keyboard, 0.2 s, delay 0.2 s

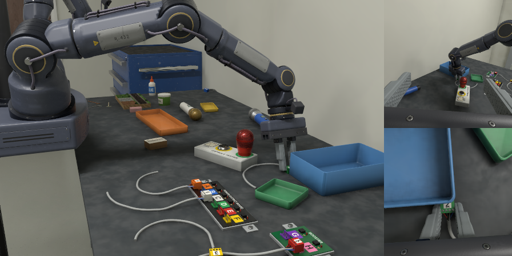R 247 383 940, 11 95 -30, -94 0 -34, 20. L -183 54 1326, 84 7 -54, -54 2 -84, 110. Base. Camera 399, 0 28 96, 100 1 0

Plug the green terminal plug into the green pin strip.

R> r16 w2 x11
